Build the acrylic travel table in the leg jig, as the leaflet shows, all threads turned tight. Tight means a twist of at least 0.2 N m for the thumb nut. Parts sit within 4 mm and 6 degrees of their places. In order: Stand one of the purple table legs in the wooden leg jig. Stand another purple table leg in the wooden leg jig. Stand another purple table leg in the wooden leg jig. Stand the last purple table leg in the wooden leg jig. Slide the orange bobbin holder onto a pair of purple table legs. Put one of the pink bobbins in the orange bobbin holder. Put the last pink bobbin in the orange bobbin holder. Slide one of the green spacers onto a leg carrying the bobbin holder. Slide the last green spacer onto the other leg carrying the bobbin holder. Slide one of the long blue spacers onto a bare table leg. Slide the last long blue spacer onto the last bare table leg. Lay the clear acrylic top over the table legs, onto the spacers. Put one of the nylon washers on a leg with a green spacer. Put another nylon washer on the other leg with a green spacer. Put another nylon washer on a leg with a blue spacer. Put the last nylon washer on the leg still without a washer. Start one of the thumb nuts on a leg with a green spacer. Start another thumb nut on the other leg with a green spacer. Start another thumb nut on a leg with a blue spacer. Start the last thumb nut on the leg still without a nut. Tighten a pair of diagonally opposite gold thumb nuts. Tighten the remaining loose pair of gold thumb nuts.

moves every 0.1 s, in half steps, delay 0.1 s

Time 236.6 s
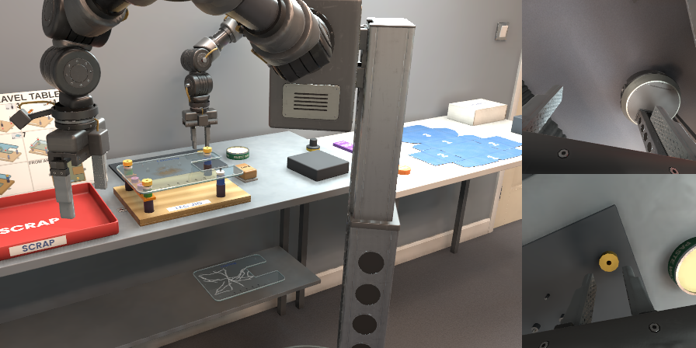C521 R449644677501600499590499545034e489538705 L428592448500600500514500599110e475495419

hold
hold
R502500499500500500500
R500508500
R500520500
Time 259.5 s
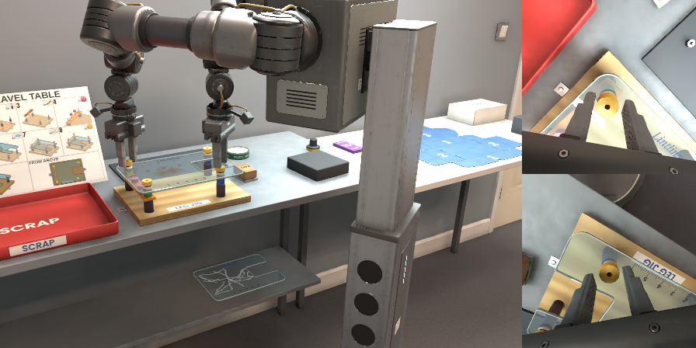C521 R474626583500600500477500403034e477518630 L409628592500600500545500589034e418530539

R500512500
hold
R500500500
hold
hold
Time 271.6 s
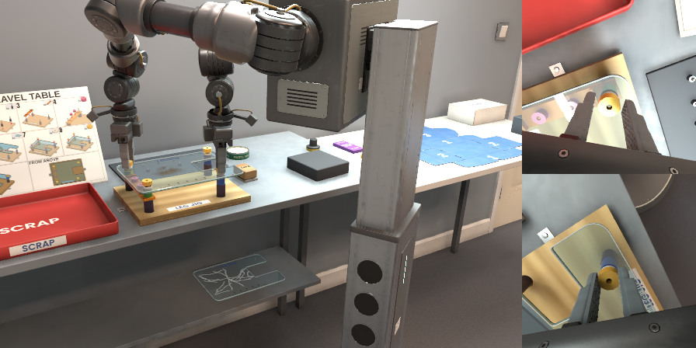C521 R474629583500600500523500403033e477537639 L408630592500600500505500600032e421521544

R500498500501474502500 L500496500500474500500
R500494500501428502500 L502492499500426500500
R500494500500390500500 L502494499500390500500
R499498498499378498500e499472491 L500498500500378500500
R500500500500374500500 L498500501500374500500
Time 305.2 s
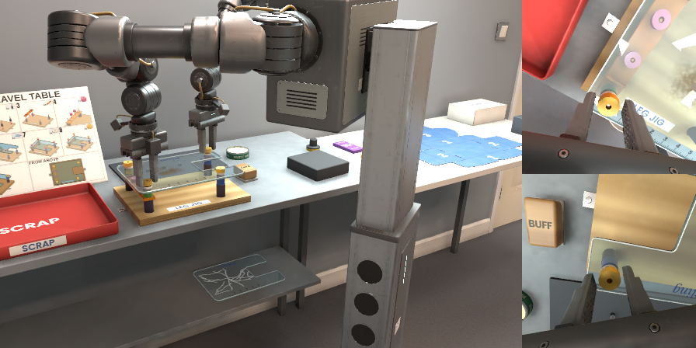C521 R461628623500600500442500418033e486513657 L429628556500600500565500576034e412534505

hold
hold
hold
L500500500500500500493
R500500500500508500492 L500500500500508500504
R500502500500548500500 L500504500500546500500
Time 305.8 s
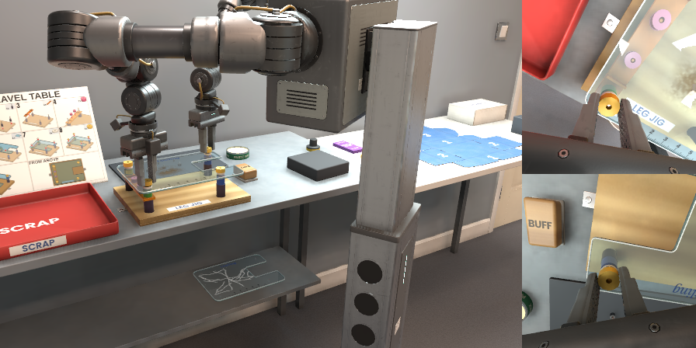C521 R461628623500600500442500419025e486513657 L429628556500600500565500576024e412534505

R500506500500590500500e504530521 L500506500500590500500
R500506500500616500500e508546535 L500506500500616500500e502492506
R500506500500622500500 L500506500500622500500
R501506502500622500500 L500506500500622500500
R501506502500622500500 L500504500500622500504e500490504
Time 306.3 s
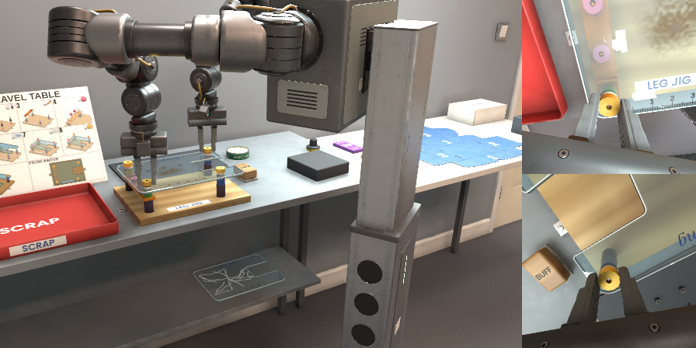C521 R461628623500600500400500498025e487521663 L429628556500600500600500494024e412532505

R500506500500624500500 L500504500500622500500
R500506500500624500500 L500504500498622501500
R498506501500624500500e504522509 L500504500498624501500e498490508
R498506501500622500500 L498504501500622500500
R500506500500622500500 L498504501500622500500
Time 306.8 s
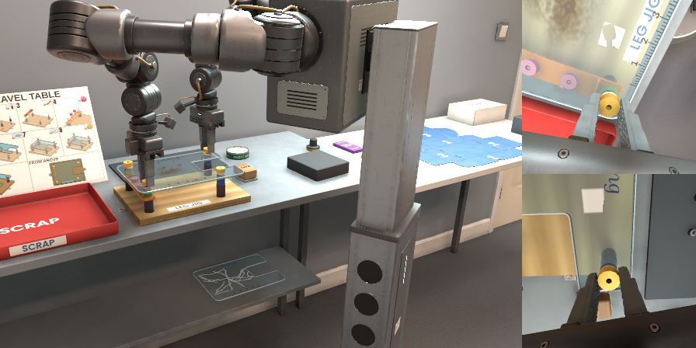C521 R461628623500600500441500581025e488527666 L429629556500600500553500415023e412530506

R500506500500622500500 L500504500500622500500e502492511
R501506502500622500500e503518505 L501504502500622500500
R499506503500622500500 L501504502500622500500
R501506502500624500500 L498504501500622500500e502492511
R500506500500624500500 L498504501500622500500
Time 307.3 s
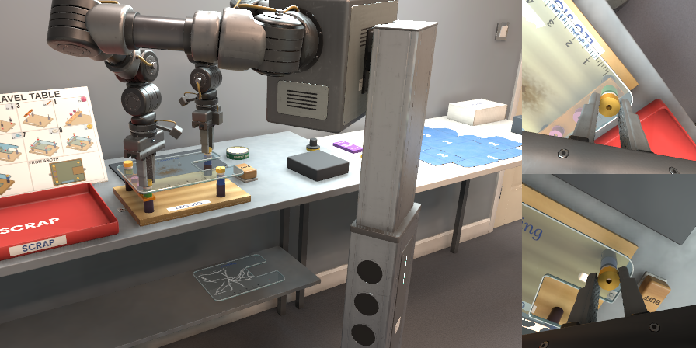C521 R461628623500600500550500586025e490533669 L429629556500600500444500417023e412527508

R500506500500624500500e502520503 L500504500500624500500e502486511
R499506503499624498500e498512501 L500504500500624500500
R499506503499624498500e497496499 L500504500500622500500
R500506500499624498500e498498494 L500504500499622498500e498510494
R500506500502622499500 L500504500499622498500
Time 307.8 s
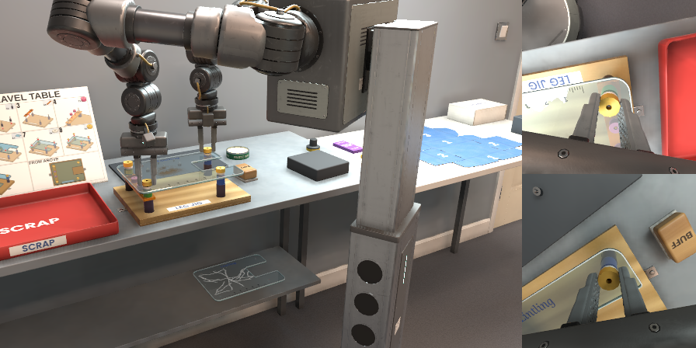C521 R461629623500600499600500498025e490534670 L429629556500600500400500508023e412524509

R500506500502622499500e499504498 L498504501499622498500e498508497
R501506502499622498500e498504501 L501504502500624500500
R501506502499622498500 L501504502500622500500e502492511
R501506502500624500500e500504500 L501504502500624500500
R501506502500620500500e496500498 L500504500499618498500
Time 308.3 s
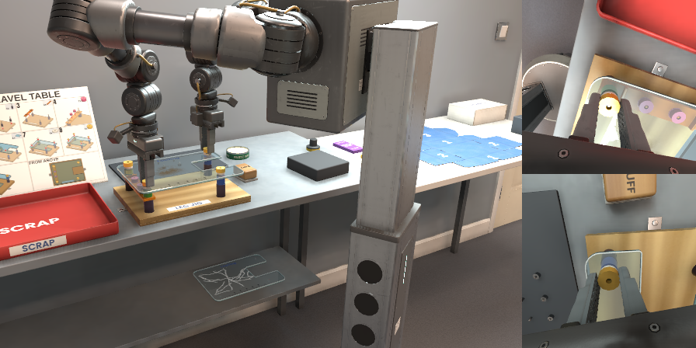C521 R461629623500600500548500412025e490535670 L429629556500600500458500591023e412523510

R500506500500606500500 L500504500499604498500
R500506500499584498500 L500504500500582500500
R501506502499548498500 L500504500500550500500
hold
R500506500500504500500
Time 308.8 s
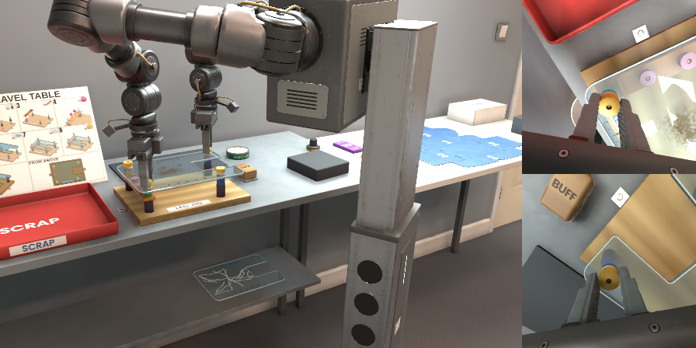C521 R461629623500600500491500400025e490536670 L429629556500600500515500599023e413522511

hold
hold
R501506502500500500510 L500504500500500500510
R501506502500500500507 L500504500500500500508
hold
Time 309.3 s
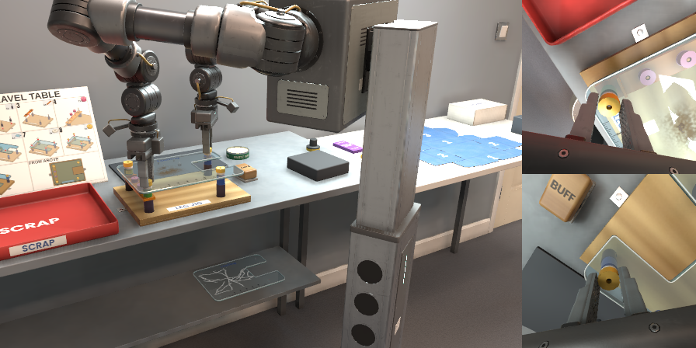C521 R461629623500600500490500401025e491537670 L429629556500600500516500599033e413522511

hold
hold
hold
R501496497500474500500 L500498500500474500500
R499494498500428500500e496478498 L500496500500428500500e500500500
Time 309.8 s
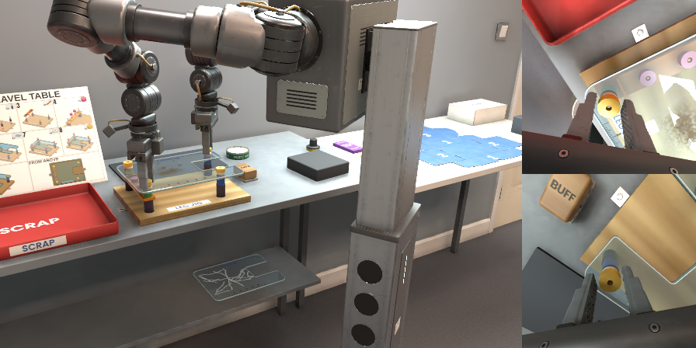C521 R461629623500600500491500400032e491537670 L429629556500600500515500599031e413522511

R500494500500390500500 L500496500500390500500
R500498500500376500500 L501496502500378500500
R500500500500374500500e495472492 L501500502500374500500
R500500500500374500500 L500500500500374500500
R500498500500374500500 L500500500500374500500e498508494
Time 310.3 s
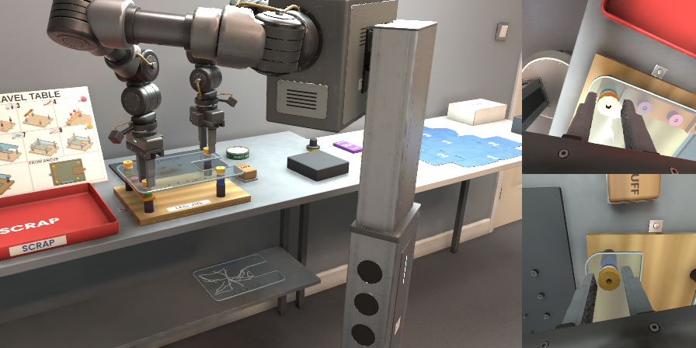C521 R461629623500600500576500435032e490531669 L429628557500600500428500569031e412524510

R502500499500376500500 L502500499500376500500
R500500500500376500500 L501500502500376500500
R501500502500374500500e495474489 L500500500500374500500
R500500500500374500500 L500500500500374500500
R500500500500374500500e494470483 L500500500501374502500e500508496
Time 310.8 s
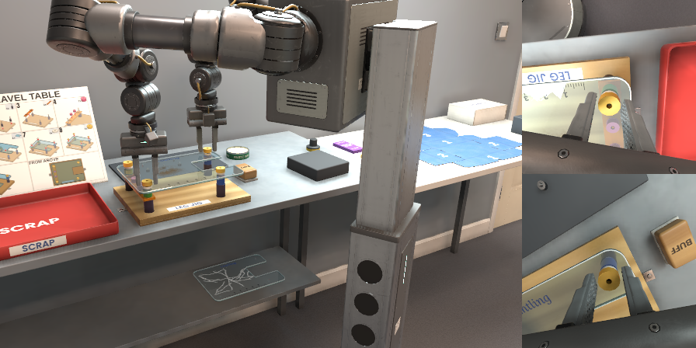C521 R461628623500600500588500548032e488524665 L429628557501600500410501457031e412528507

R502500499500376500500 L500500500500376500500
R501498502500376500500 L502500499500376500500
R501500502500376500500 L502500499500376500500
R500500500500374500500e498490494 L500500500500374500500e499508498
R500500500500376500500 L500500500500374500500
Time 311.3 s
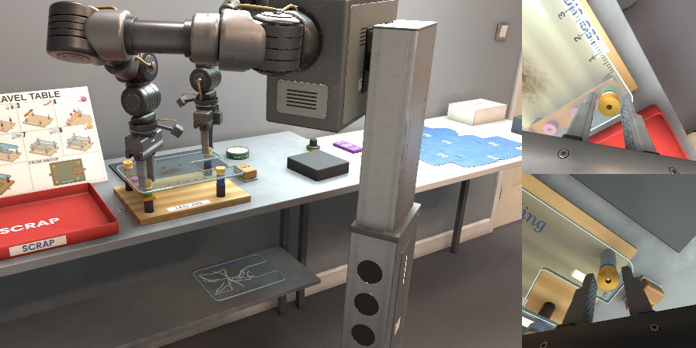C521 R461629623500600500499500600032e487519662 L429628556500600501495501400031e412531505

R500500500498374501500e501500502 L500500500500374500500
R500500500500374500500 L500500500500376500500
R500500500500374500500e500498500 L500500500500376500500
R500498500500374500500e501502502 L501500502500374500500
R500500500500374500500 L502500499500374500500
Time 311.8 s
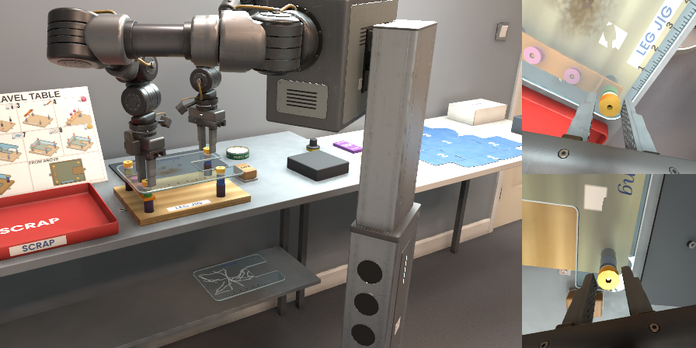C521 R461628623500600500416500554032e487518661 L429628556500600501580501440031e412533505

R500500500500374500500e500502500 L500500500500374500500e500506500
R500500500500374500500 L500500500500374500500
R502500499500384500500 L500500500500384500500e499500503
R502500499500402500500 L500500500500402500500e499490506
R500500500500434500487 L500498500500432500487
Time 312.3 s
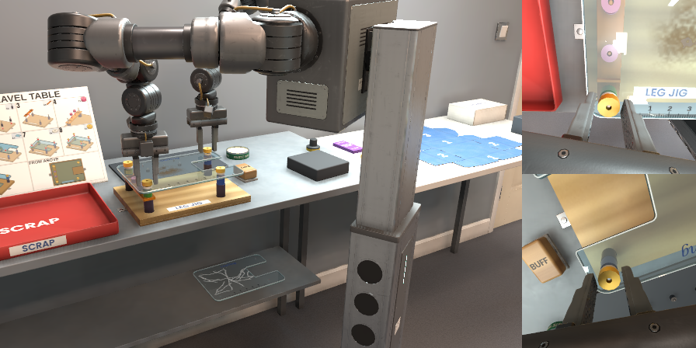C521 R461629623500600500414500448032e486516659 L429629556499600500589501546031e412534505

R500500500500468500500 L500500500500466500500e499490503
R501500502
hold
hold
L500500500500500500494
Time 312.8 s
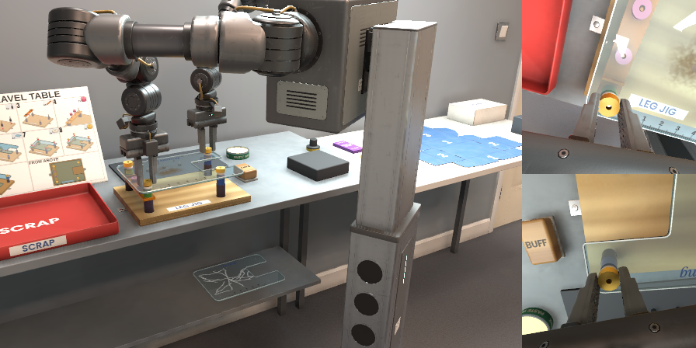C521 R461629623500600500423500437025e486515659 L429629556499600500581501559024e412533505

R500500500500524500492 L502500499500524500500
R500504500500568500500 L502504499500568500500
R500504500500604500500 L500506500499602498500e498494501
R500504500500618500500 L500506500499614498500
R500504500500620500500 L500506500499618498500
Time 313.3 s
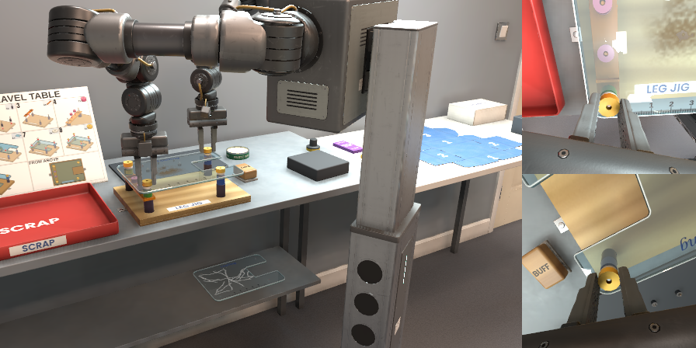C521 R461629623500600500402500482025e487518661 L429629556500600500599500514023e412532505

R500504500499620498500 L500506500500618500500e501488509
R500504500499620498500 L500506500500618500500
R501504502500622500500 L500506500500618500500
R501504502500620500500 L500506500500618500500
R500504500500620500500e505524511 L500506500500618500500
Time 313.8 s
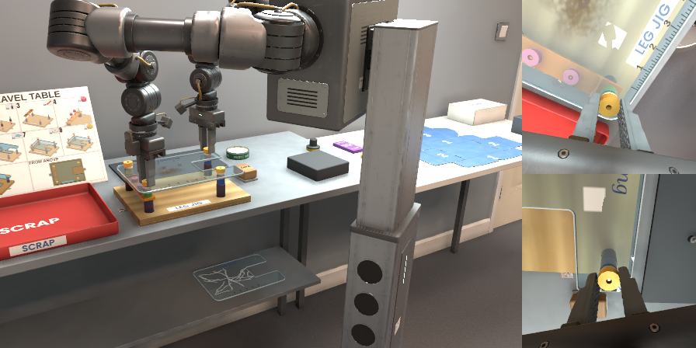C521 R461629623500600500443500582025e488526666 L429629556500600501556500417023e412529506

R500504500500620500500 L500506500500618500500e502490511
R500504500500620500500 L500506500500618500500
R500504500500620500500 L500506500500618500500
R500504500500620500500 L498506501500618500500
R500504500500620500500e506522510 L498506501500618500500e501490513
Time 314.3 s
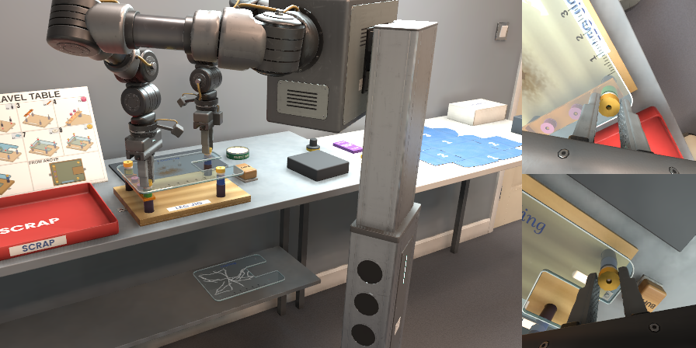C521 R461629623500600500541500591025e489532668 L429629556501600500459500409023e412527508

R500504500500622500500 L498506501500618500500
R500504500499620498500 L500506500501618502500
R501504502499620498500e501504502 L500506500500618500500e499500503
R501504502499620498500 L500506500500620500500e499510498
R500504500500620500500e499496498 L500506500500618500500
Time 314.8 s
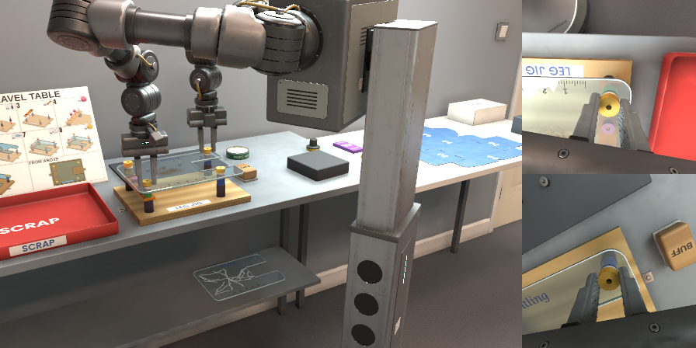C521 R461629623500600500598500520025e490535670 L429629556500600500403500477023e412524509

R500504500500620500500e499498498 L500506500500618500500
R500504500499620498500 L498506501500618500500
R500504500499620498500e500506500 L499506503500618500500e499506498
R500504500499620498500e499498498 L501506502500618500500e499516498
R500504500500620500500 L500506500500618500500
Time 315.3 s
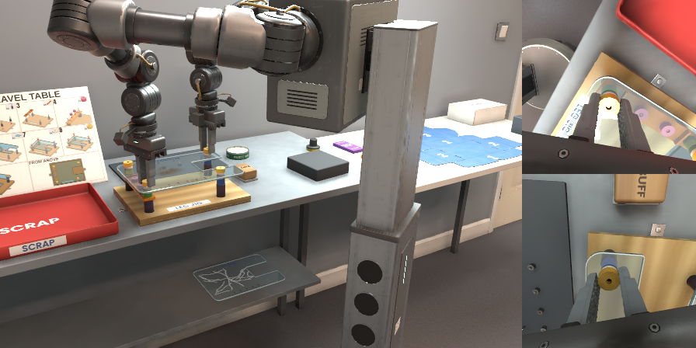C521 R461629623500600500567500426025e490535670 L429629556500600500430500571023e412524510

R500504500500618500500 L500506500500618500500
R501504502499608498500e502522503 L500506500499608498500
R501504502499594498500e500504500 L501506502499592498500
R500504500499564498500e498488497 L500506500500562500500
R500504500500532500500 L500506500500530500500
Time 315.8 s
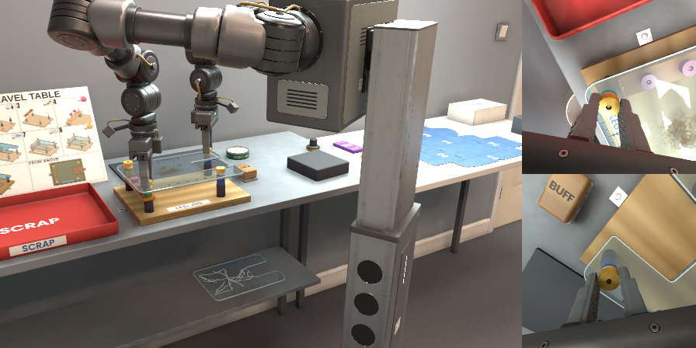C521 R461629623500600500482500402025e491537670 L429629556500600500511500599023e412524510

L500504500500510500500
hold
hold
R500504500500498500510 L500504500500500500510
R500504500500498500507 L500504500500500500508
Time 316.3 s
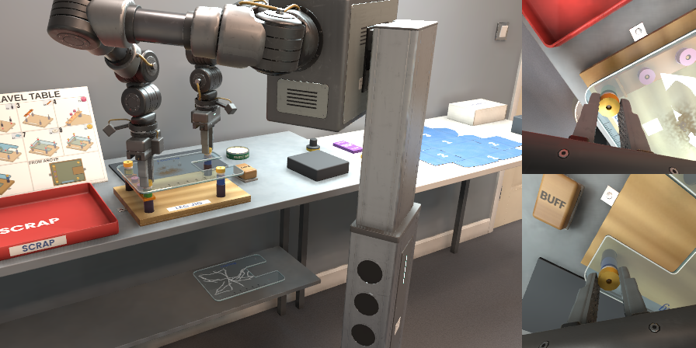C521 R461629623500600500474500403025e490535670 L429629556500600500519500598024e412524510

hold
hold
R500500500500492500500 L500500500500492500500
R502496499500452500500 L502498499500450500500
R502494499500406500500e495474496 L502496499500406500500
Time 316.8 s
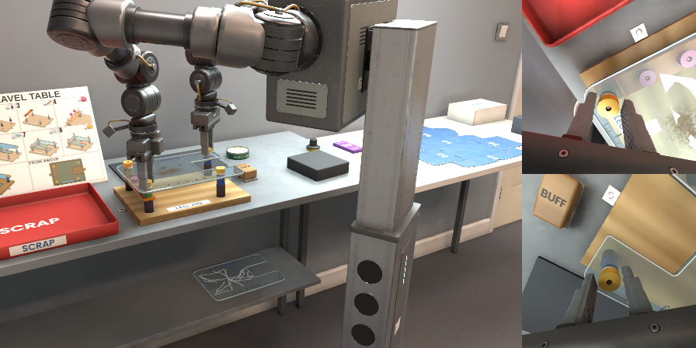C521 R461629623500600500479500402032e490536670 L429629556500600500514500599031e412524510

R500496500500380500500 L500496500500382500500
R498498501500374500500 L500498500500376500500
R500500500500376500500e495474489 L501500502500376500500e498508494
R500500500500376500500 L501500502500374500500
R500500500500374500500 L500498500501374502500
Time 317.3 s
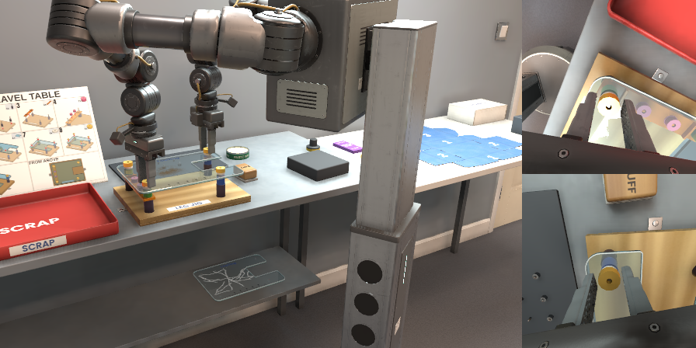C521 R461629623500600500573500431032e489530668 L429629556500600500423501564031e412527508

R502498499500374500500e495472489 L502500499500374500500
R502500499500374500500 L500500500500374500500
R500500500500374500500 L500500500500374500500e500510496
R500500500500376500500 L500500500500374500500
R500498500500374500500e495472484 L500500500500374500500
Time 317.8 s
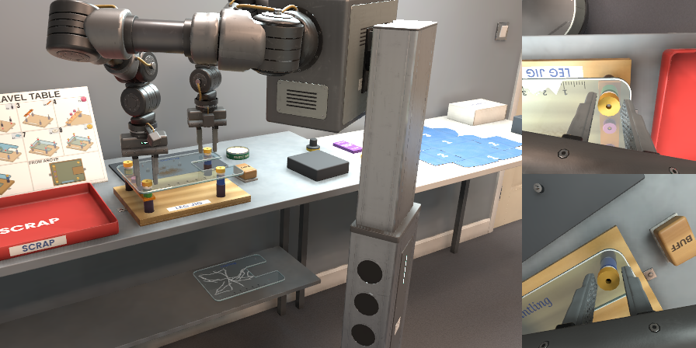C521 R461629623500600500590500543032e488522664 L429629556500600500413501451031e412530506

R500500500500374500500 L500500500500374500500
R500500500500376500500 L500500500500376500500e501508497
R501500502500376500500e500492496 L502500499500376500500
R500498500500374500500 L500500500498374501500
R501500502498374501500e502506506 L501500502500374500500
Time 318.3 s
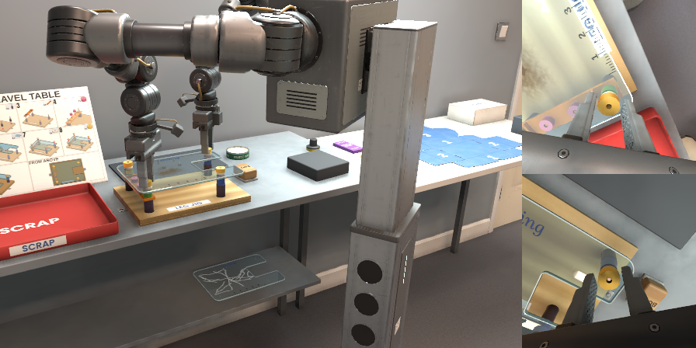C521 R461629623500600500514500599032e487518661 L429629556500600501492501400031e412532505

R500500500498374501500 L501500502500374500500
R500502500500374500500e502508506 L500500500500374500500
R500500500500374500500 L500500500500374500500
R500500500500374500500e501502502 L499500498500374500500e499496503
R500498500500374500500 L500500500500374500500e498484508
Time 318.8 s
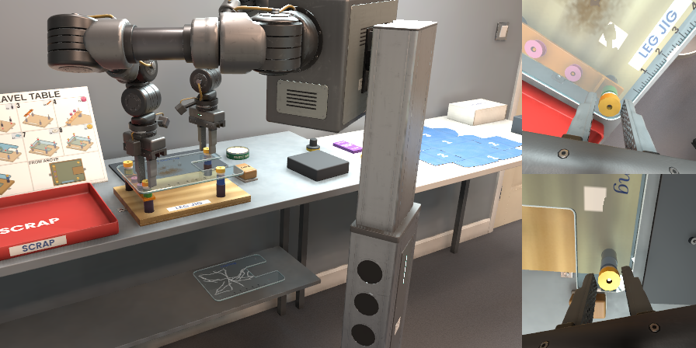C521 R461629623500600500413500549032e487518661 L429629556500600500590500457031e412535504

R502500499500376500500e500502500 L501500502500376500500
R500500500500378500500e501502502 L501500502500378500500e498500501
R500500500500394500500 L502500499500394500500
R500498500500414500487 L500498500500416500487
R502500499500450500500 L502500499500450500500
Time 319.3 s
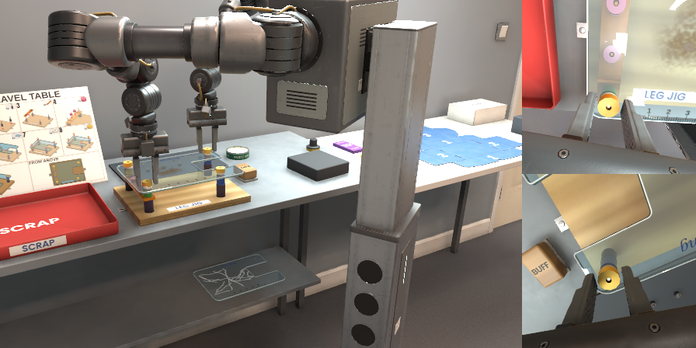C521 R461629623500600500410500457026e487517660 L429629557500600500587500548027e412534505

hold
hold
R500500500500508500500 L500500500500508500500
R500504500500550500492 L500504500500548500494
R500506500500594500500e501514509 L500506500500594500500e499494503
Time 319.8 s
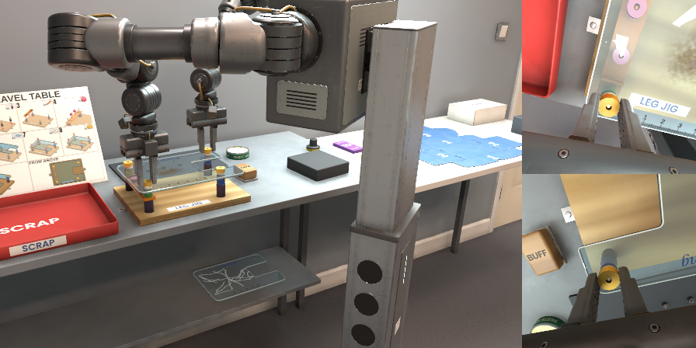C521 R461629623500600500412500453025e486517660 L429629556500600500585500552023e412535505

R500506500500620500500e505528518 L500506500500620500500
R500506500500624500500 L500506500500626500500
R500506500500626500500 L500506500500628500500
R500506500497628499500 L500506500500628500500e501488509
R500506500498628501500 L499506498500626500500
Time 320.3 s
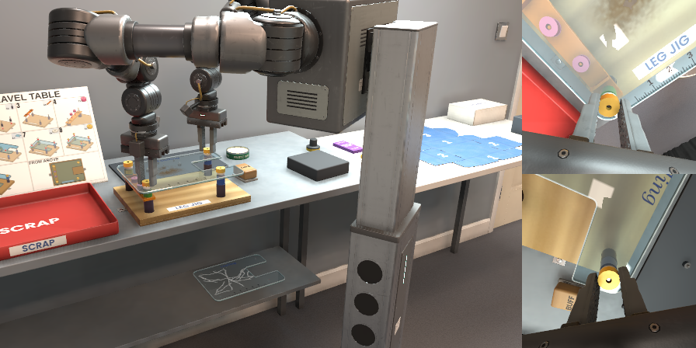C521 R461629623500600500420500559025e488524665 L429629556500600500584500445023e412532505

R500506500500628500500 L499506498500628500500
R500506500499628498500 L498506501500628500500
R500506500499628498500 L498506501500628500500e501490509
R500506500500626500500e505526511 L498506501500626500500
R500506500500626500500 L498506501500626500500
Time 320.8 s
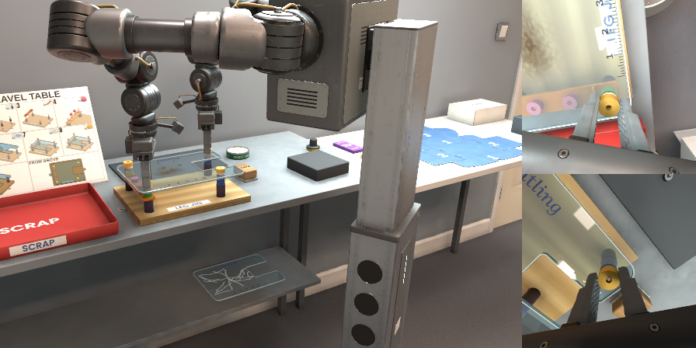C521 R461629623500600500516500599025e489531668 L429629556500600500490500401023e412529507

R498506501499626498500 L498506501500626500500
R498506501499626498500 L498506501500626500500
R501506502500628500500e502514503 L498506501500628500500e501490509
R501506502500628500500e500498500 L498506501500628500500
R501506502500626500500 L498506501500626500500
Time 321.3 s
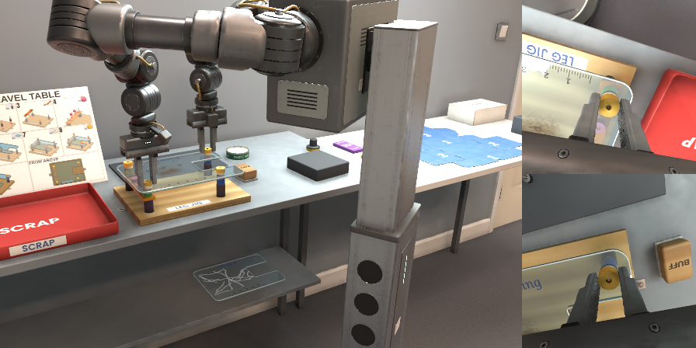C521 R461629623499600500595500532025e490534669 L429629556500600500407500462023e412526508

R498506501499628498500e499500498 L498506501500628500500e501490509
R499506503499628498500 L499506503500628500500
R501506502499626498500e500510500 L501506502500626500500e499508498
R501506502500628500500e497502499 L501506502502628499500
R501506502500628500500e496500498 L501506502502628499500
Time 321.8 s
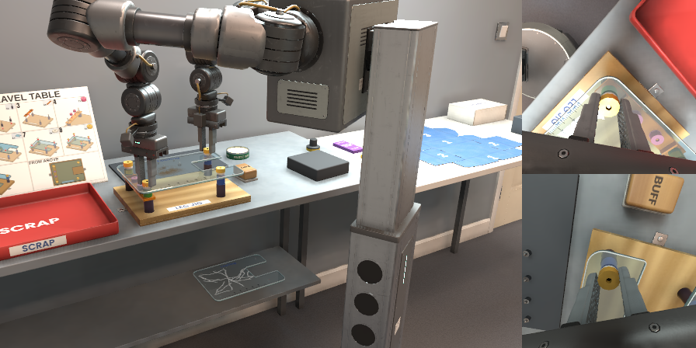C521 R461629623500600500579500439025e490535670 L429629556500600500417500556023e412525509

R501506502500628500500 L501506502500628500500
R501508502499624498500e501512502 L501506502500624500500
R501508502499606498500e499502498 L501506502499606498500
R501508502499584498500 L501508502499586498500
R501508502500550500500 L500508500500550500500
